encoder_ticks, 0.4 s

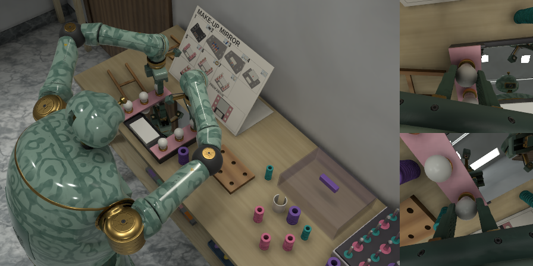R joints 109 -7 -82 64 127 -120 -55, 564 87 73, 0 0 -100, 24 97 0, 34. L joints 128 57 -108 104 132 -104 64, 544 306 74, -1 1 -100, -24 -97 0, 34. Torso joints 148. Base. Camera -25 -841 1438, 34 51 -79, 84 -55 0
3285,1965,1114,2773,3495,683,1426,34,3504,2694,818,3228,3555,862,2777,34,148,0,0,2048

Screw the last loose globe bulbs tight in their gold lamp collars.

3358,1967,996,2773,3553,799,2009,31,3412,2705,937,3226,3556,786,2174,31,148,0,0,2048
